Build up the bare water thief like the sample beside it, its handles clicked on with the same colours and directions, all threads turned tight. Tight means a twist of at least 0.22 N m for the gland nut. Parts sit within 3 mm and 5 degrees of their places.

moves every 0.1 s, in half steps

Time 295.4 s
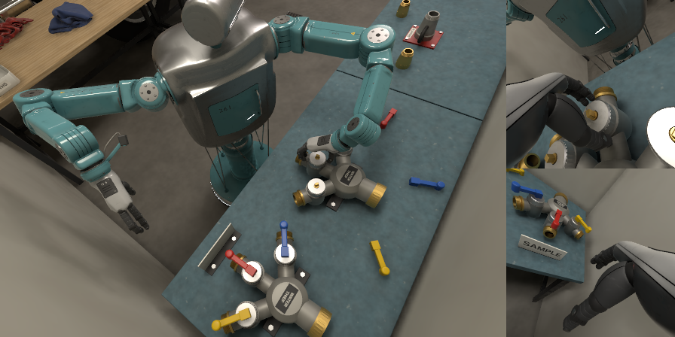C560 R402660315500600500547500412096t515488623i521606624m504606625e334623380 L531696368500600499596500471067t516494625i524413625m507412626e575636423

L500470500
L500476500
L500486500
hold
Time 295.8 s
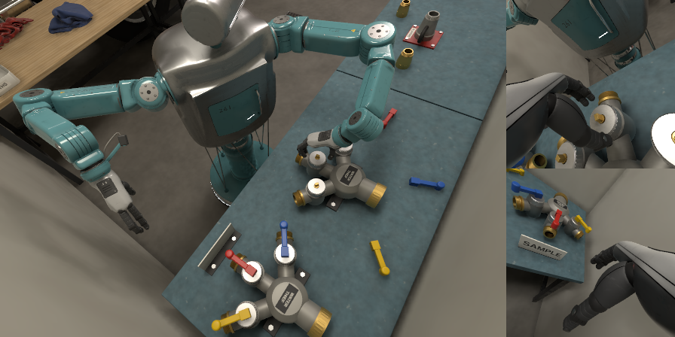C560 R402660315500600500547500412096t515488623i521606624m504606625e334623380 L531691368500600499596500471066t516494625i524413625m506413625e575634424

hold
hold
R498492500e498490502 L498494500e500520502
R498476502e499474504 L498476500e499546504
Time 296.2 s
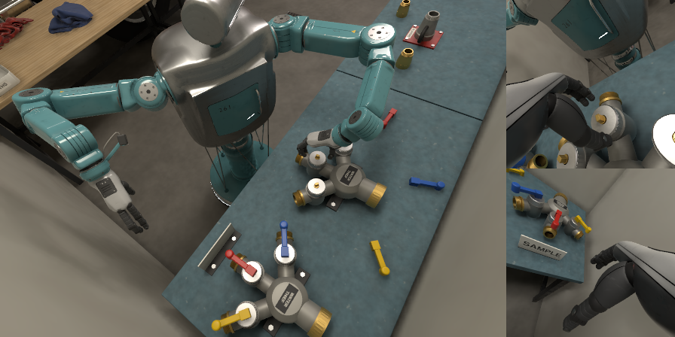C560 R402659315500600500547500412096t515488623i521606624m504606625e334623381 L531690368500600499596500471066t516494625i524413625m506413625e576636424

R498458502e499460504 L500458502e493552504
R500450502e498460500 L502450502e484544502
R500454500e497464497 L500454500e479526499
R500462500e497468497 L500462498e477512497
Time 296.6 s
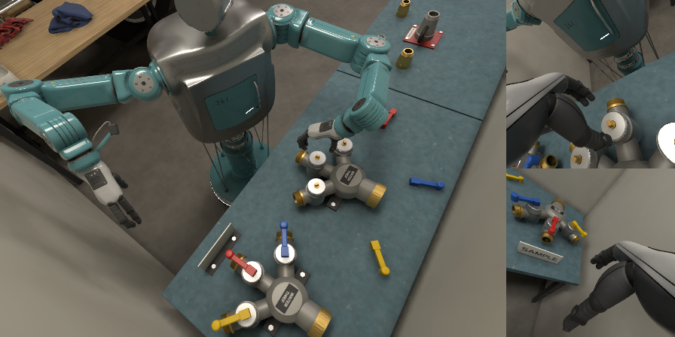C560 R402650316500600500548500412096t515488623i521606624m504606625e334615380 L531680368500600499596500471066t516494625i524413625m506413625e573644424

R500464498e497468497 L500466498e474508496
R502470498e497468495 L500470498e470510495
R502484498e497472497 Le470516495
Re500484500
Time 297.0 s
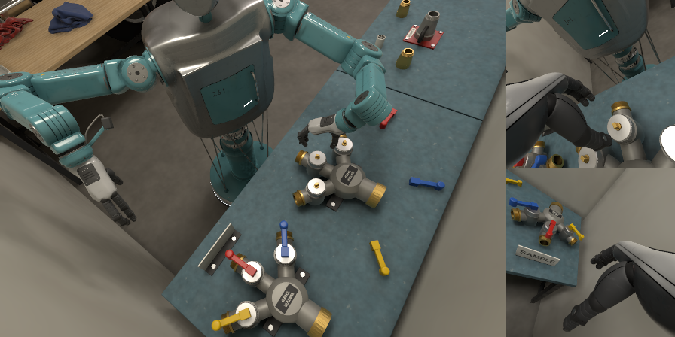C560 R402644315500600500547500412096t515488623i521606624m504606625e333608380 L531674368499600499596500471066t516494625i524413625m506413625e567646423

R502502500
L502500500
hold
hold
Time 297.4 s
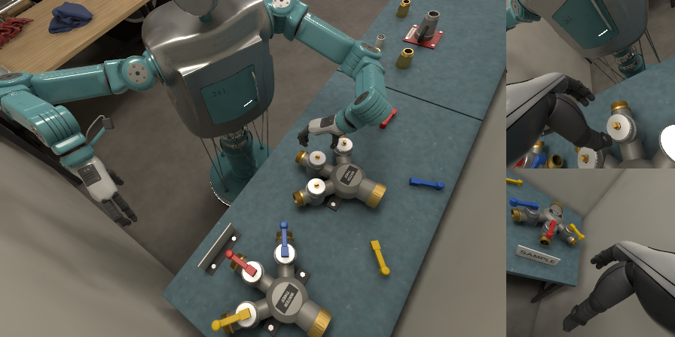C560 R402644315500600500547500412096t515488623i521606624m504606625e333608379 L531675368500600499596500471066t516494625i524413625m506413625e567647423

B501498498
B506489487
B513476470
B518465456
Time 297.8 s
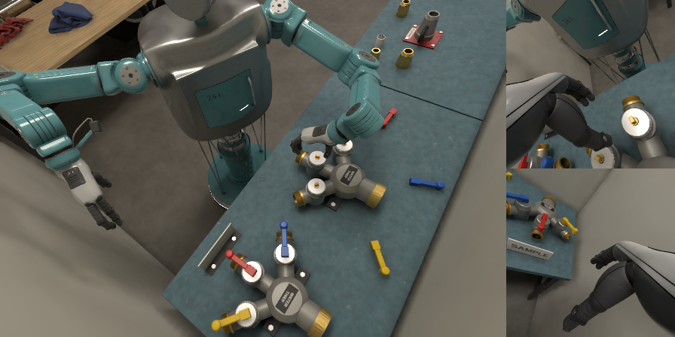C560 R390644312499600500542500409096t515488623i521606624m504606625e327608380 L522675357499600499594500465066t516494625i524413625m506413625e562647413

B519462453
B516467461
B510481477
hold
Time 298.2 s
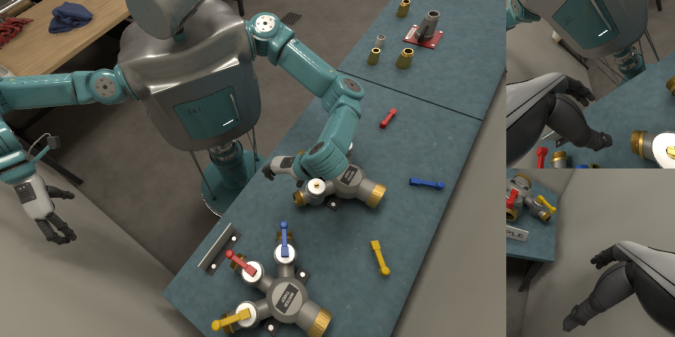C560 R367644307500600500533500406096t515488623i521606624m504606625e310608382 L503675338500600499590500456066t516494625i524413625m506413625e548647388

hold
hold
hold
hold
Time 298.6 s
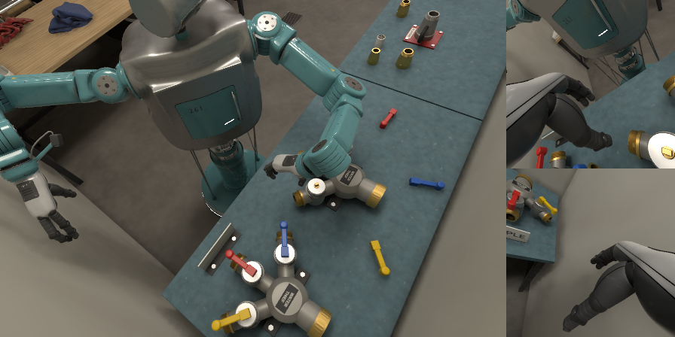C560 R369644307500600500533500406096t515488623i521606624m504606625e311608382 L504675339500600499590500457066t516494625i524413625m506413625e548647388

hold
hold
L513504493502478500500t499495500i500505500m500506500e517488512
L527506484504454499500t499490500i500511500m500511500e529486528
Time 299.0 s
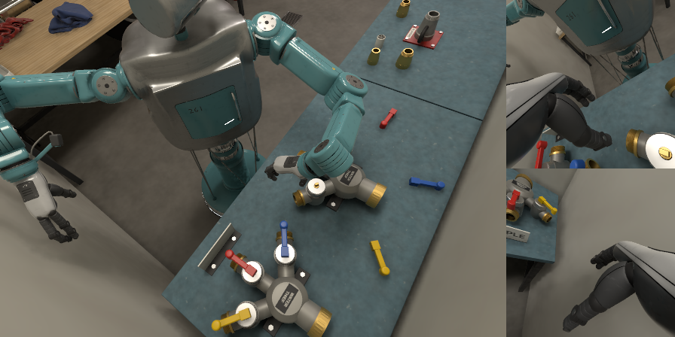C560 R369644307500600500533500406096t515488623i521606624m504606625e311608382 L506675338500600500594500466061t515492625i524415625m506416625e550646389

L540508477504436499500t500489500i500511500m500511500e533492538
L543510474504428499500t500498500i500501500m500501500
L545512471504424499500t501493499i500503499m500503499
L547512473504422501500t500498500i500502500m500502500
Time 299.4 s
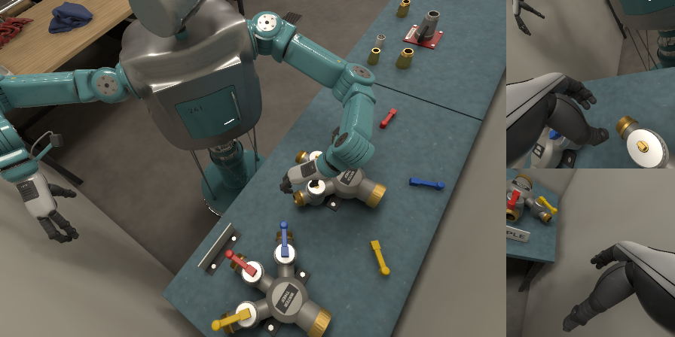C560 R369644307500600500533500406096t515488623i521606624m504606625e311608382 L514677334500600503599500511048t515485625i524421625m506422625e556646397

L547512473505422503500t500501500i500501500m500501500
L547512473505422503500t500495500i500503500m500503500
L547512473505424503500t500499500i500501500m500501500
L548514475505424503500t500494499i500503499m500503499
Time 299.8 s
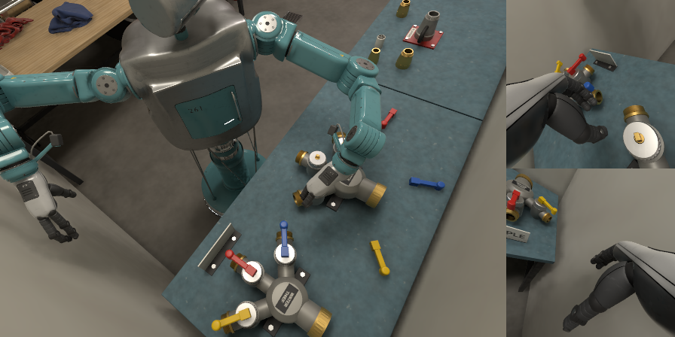C560 R369644307500600500533500406096t515488623i521606624m504606625e311608382 L525680327495600506574500568041t515481624i524425625m506425625e561647406

L548514475503422503500t500501500i500499500m500499500
L547514473503422503500i500499500
L545514473501422506500
L546516475501422506500
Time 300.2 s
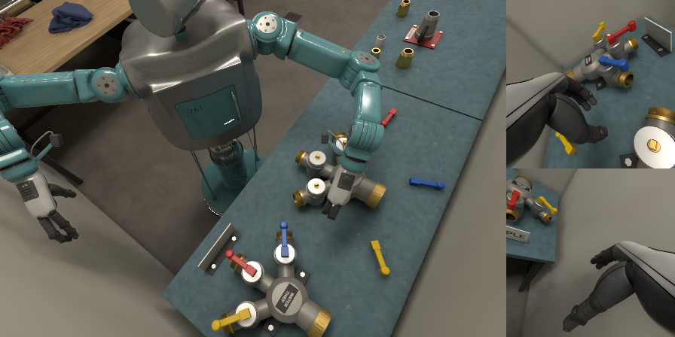C560 R369644307500600500533500406096t515488623i521606624m504606625e311608382 L535683322489599503526500597042t515481624i524425625m506424625e563647411

L546518475501422506500
L548516475499422506500
L546516475497422505500
L546518475497422505500
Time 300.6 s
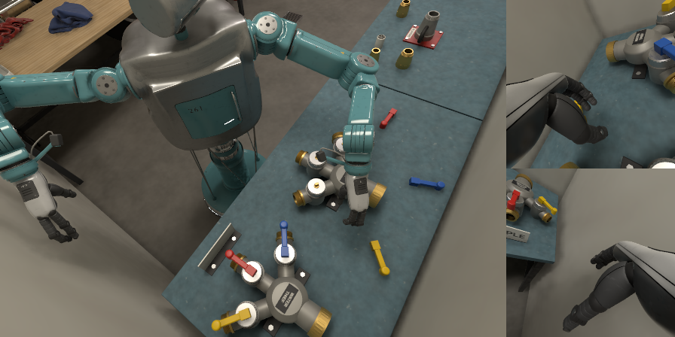C560 R369644307500600500533500406096t515488623i521606624m504606625e311608382 L544687316485599495470500596042t515481624i524425625m506424625e563649412

L546520475497422505500
L546520475497422505500
L544520476497422505500
L544522476497422503500
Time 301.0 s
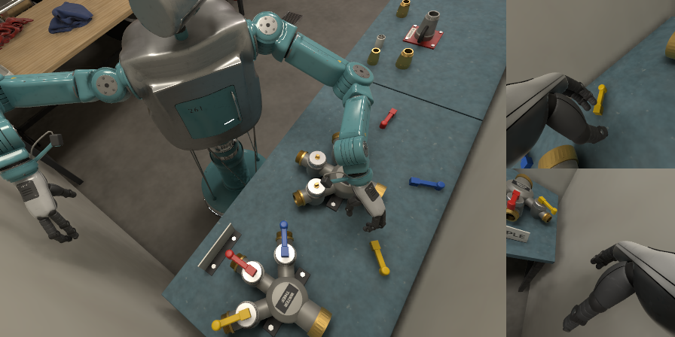C560 R369644307500600500533500406096t515488623i521606624m504606625e311608382 L554691311486598485424499565042t515481624i524424625m506424625e559653407

L543524474496422501500e465512446
L543528474494422501500e460508441
L543532474494420501500
L540538477494424501500
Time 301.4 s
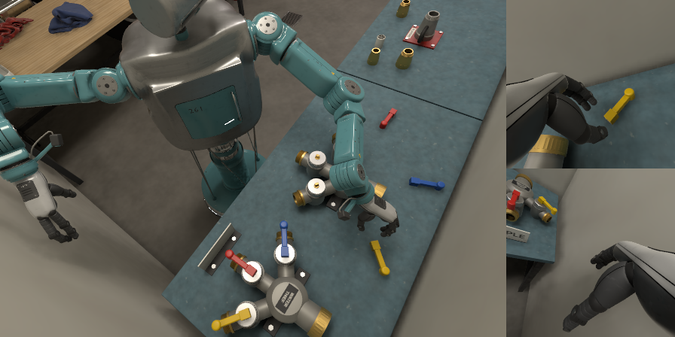C560 R369644307500600500533500406096t515488623i521606624m504606625e311608382 L563696305495597477402500521042t515481624i524424625m506424625e550655395

L530542481496440499500
L522540487498458498500
L513526493500478498500
L503510497500492500500
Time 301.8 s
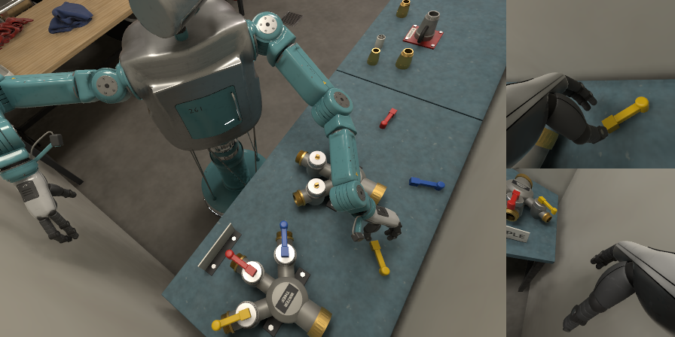C560 R369644307500600500533500406096t515488623i521606624m504606625e311608382 L568704302503597475401500488042t515481624i524424625m506424625e541656385

hold
hold
hold
L501518496t500495500i500504500m500505500
L502538489
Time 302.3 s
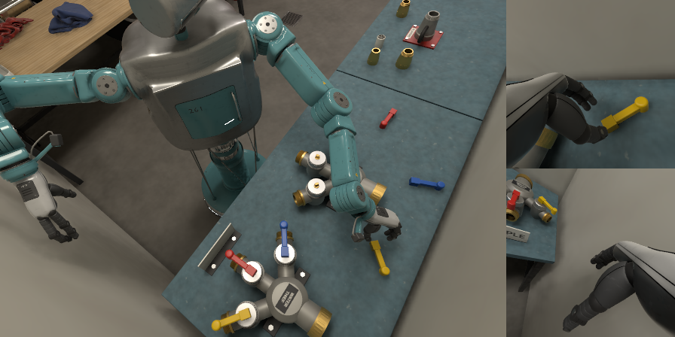C560 R369644307500600500533500406096t515488623i521606624m504606625e311608382 L568705302503597475401500488040t515480624i524425625m506425625e540656385

L499546488t500495500i500504500
L499544488t500496500i500504500m500505500
L500536490t500496500i500504500
L501526494t500496500i500504500m500505500
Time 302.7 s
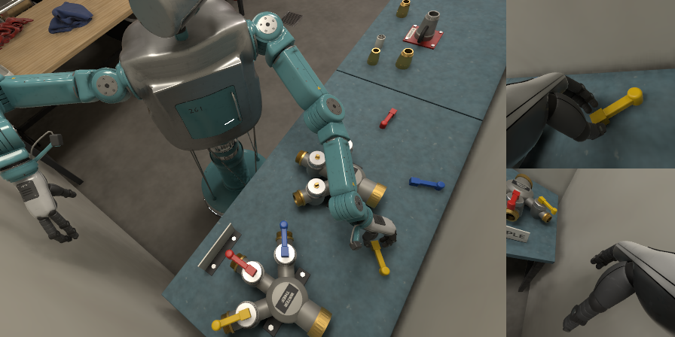C560 R369644307500600500533500406096t515488623i521606624m504606625e311608382 L568713300503597475401500488030t516475624i524430625m506431625e534657381

L501512496t500496500i500504500m500505500
Lt499496500i500504500m500505500
Lt499496500i500504500m500505500
Lt500501500i500504500m501500500
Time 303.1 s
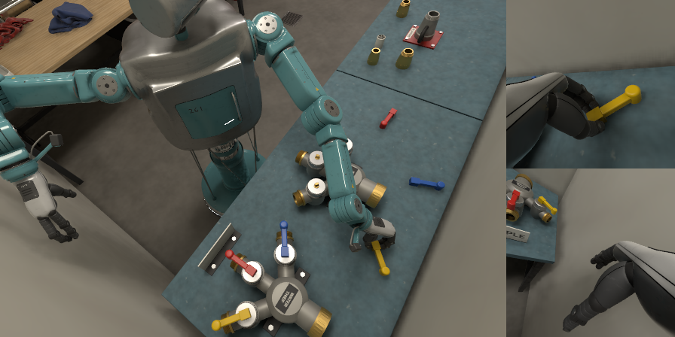C560 R369644307500600500533500406096t515488623i521606624m504606625e311608382 L568715299503597475401500488020t515471625i524436625m506436626e533657380

Lt500501500i500504501m500499500
Lt500498499i500499500m500501499
Lt501488497i499502499m499506498
Lt502479494i499506497m499510497
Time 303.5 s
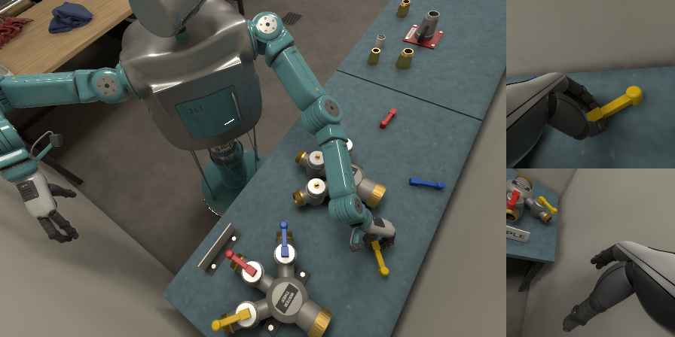C560 R369644307500600500533500406096t515488623i521606624m504606625e311608382 L568715299503597475401500488019t515471624i524437625m506437625e533657380

Lt502475491i498511496m499512495
L498486500t502477492
L497460503500502500500
L490438510500510500500
